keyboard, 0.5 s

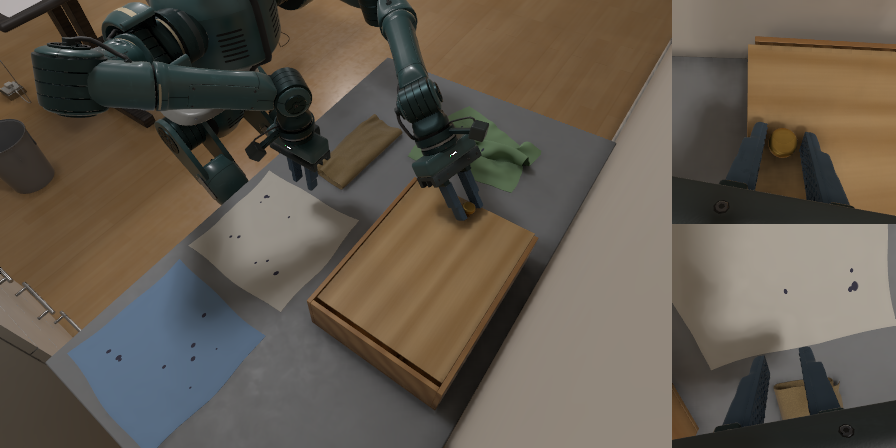R -102 653 594, 0 100 1, -78 -1 63, 28. L 197 638 495, 42 74 -52, -78 1 -62, 32. Base. Camera 739, -5 80 59, 100 6 0

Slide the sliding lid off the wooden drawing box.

L> d1 x14
